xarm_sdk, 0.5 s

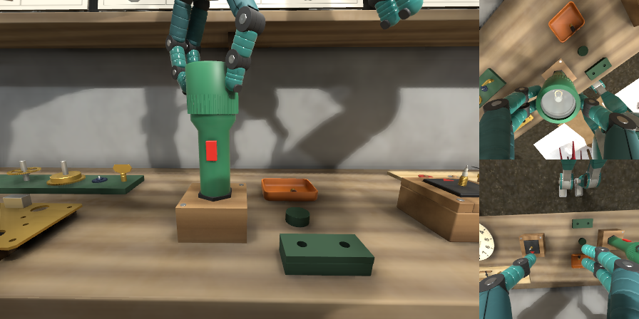R 401 -183 241, 0 2 -100, 1 100 2, 69, tips 0 -44 145, 12 42 146, -12 43 146. L 446 30 184, 0 0 -100, -69 -73 0, 51, tips 0 34 145, 12 -34 146, -12 -34 146. Base. Head 0 14. Camera 188 0 154, 97 0 -24, 0 -100 0
right.set_servo_cartesian([400.9, -183.3, 240.9, 179.1, -0.2, 179.6])
right.set_gripper_position(467)
right.move_thumb(0.0, -44.1, 145.4)
right.move_index(11.5, 42.0, 146.1)
right.move_middle(-11.5, 42.6, 146.3)
left.set_servo_cartesian([445.8, 30.5, 184.0, 179.9, 0.2, -43.5])
left.set_gripper_position(341)
left.move_thumb(0.0, 33.9, 145.0)
left.move_index(11.5, -34.2, 146.3)
left.move_middle(-11.5, -33.5, 146.3)
base.move(0.0, 0.0, 0.0)
head.move(-0.1, 14.0)

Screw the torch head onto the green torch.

right.set_servo_cartesian([401.0, -183.3, 240.8, 179.1, -0.2, 179.6])
right.set_gripper_position(468)
right.move_thumb(0.0, -43.5, 145.4)
right.move_index(11.5, 42.3, 146.1)
right.move_middle(-11.5, 43.0, 146.3)
left.set_servo_cartesian([446.3, 31.3, 183.9, 180.0, 0.1, -110.4])
left.set_gripper_position(241)
left.move_thumb(0.0, 11.7, 139.0)
left.move_index(11.5, -15.9, 142.4)
left.move_middle(-11.5, -16.2, 142.4)
base.move(-0.2, 0.1, 0.0)
